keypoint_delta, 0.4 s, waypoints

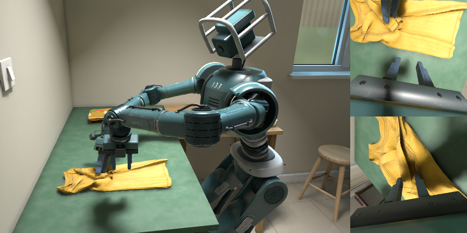R -274 584 1014, -15 84 -53, 24 55 80, 31. L -170 492 896, -5 96 27, 99 2 12, 40. Base. Camera 616, 1 33 95, 100 -3 0

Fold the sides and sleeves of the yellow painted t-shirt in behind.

R493496503498497497500503504 L500500500 B500500500
